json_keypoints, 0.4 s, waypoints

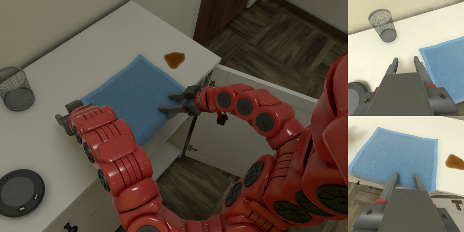R 503 314 818, 43 58 -69, 80 -60 0, 44. L 435 582 879, 61 36 -71, 51 -86 0, 44. Camera -32 446 1584, 53 -16 -83, -11 -99 12
{"right": {"points": [451.4, 244.4, 900.3, 477.8, 333.1, 817.6, 529.1, 294.8, 817.5]}, "left": {"points": [362.1, 538.3, 963.3, 451.6, 554.0, 878.6, 418.9, 609.1, 878.5]}}

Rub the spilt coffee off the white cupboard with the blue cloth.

{"right": {"points": [465.7, 249.6, 924.1, 492.0, 338.1, 840.9, 543.2, 299.7, 840.9]}, "left": {"points": [382.1, 515.6, 959.5, 471.6, 531.2, 874.8, 439.0, 586.3, 874.7]}}
